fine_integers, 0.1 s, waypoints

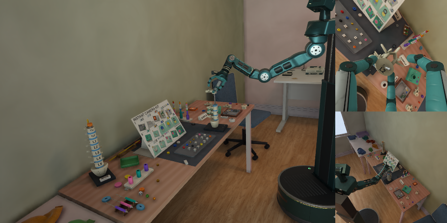R 700 -220 322, 50 -25 -83, -31 -95 11, 61, tips 0 -45 153, 43 25 153, -18 10 154. Base. Camera 1136 1605 841, -3 -94 -33, -99 8 -12
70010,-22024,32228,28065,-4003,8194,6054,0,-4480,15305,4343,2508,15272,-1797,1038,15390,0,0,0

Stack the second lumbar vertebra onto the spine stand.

70012,-22014,27566,28056,-4005,8222,4592,0,-3140,15069,4367,2533,15191,-462,317,14734,-31,0,-1
